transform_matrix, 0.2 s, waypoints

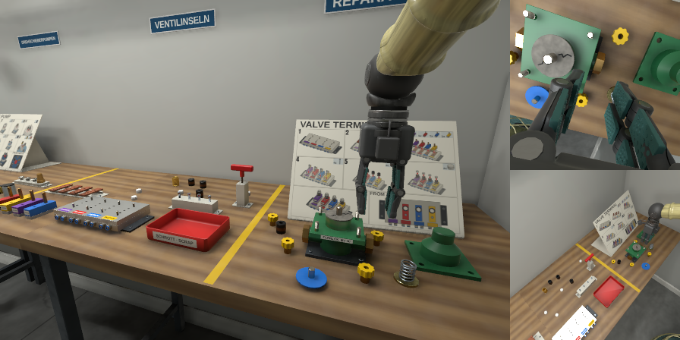R 818 -203 132, -1 0 -100, 19 -98 0, 38. Base. Camera 313 -227 321, 84 48 -26, 50 -87 -1
matrix: 0.982 0.189 -0.007 0.818 0.189 -0.982 0.003 -0.203 -0.006 -0.004 -1.000 0.132; gripper: 0.038
base: 0.000 0.000 0.000

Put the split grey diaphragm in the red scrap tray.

matrix: 0.982 0.189 -0.007 0.836 0.189 -0.982 0.005 -0.155 -0.006 -0.006 -1.000 0.143; gripper: 0.032
